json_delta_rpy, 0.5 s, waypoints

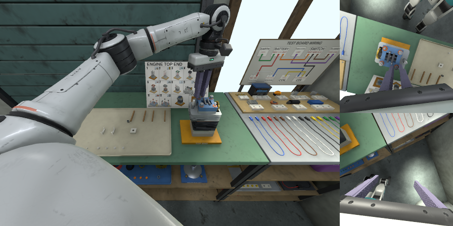R 405 -302 298, 0 0 -100, 0 -100 0, 128. L 568 178 231, 0 0 -100, -85 53 1, 19. Base. Head 34 42. Camera 139 47 505, 62 42 -67, 56 -83 0

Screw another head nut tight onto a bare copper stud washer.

{"right": {"position": {"x": 0.1, "y": -0.1, "z": 0.1}}, "left": {"position": {"x": 0.0, "y": 0.1, "z": -0.4}, "rotation": {"roll": 0.1, "pitch": 0.1, "yaw": 60.7}}, "base": {"forward": 0.1, "left": 0.1, "turn_left": 0.0}}
